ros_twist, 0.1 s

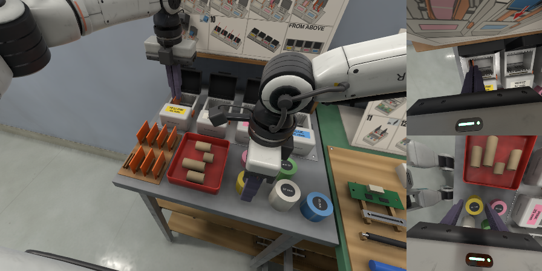R 371 -42 33, 0 0 -100, 100 -6 0, 66. L 618 207 60, 0 0 -100, -6 -100 0, 2. Base. Head 12 49. Camera 147 17 426, 65 14 -75, 21 -98 0

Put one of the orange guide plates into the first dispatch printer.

right_twist: {linear: {x: 0.001, y: 0.005, z: -0.011}, angular: {x: 0.00, y: 0.00, z: 0.00}}
right_gripper: {position: 0.066}
left_twist: {linear: {x: -0.001, y: 0.000, z: -0.018}, angular: {x: 0.00, y: 0.00, z: 0.00}}
left_gripper: {position: 0.000}
cmd_vel: {linear: {x: 0.000, y: 0.000}, angular: {z: 0.00}}
head: {pan: 0.00, tilt: 0.00}
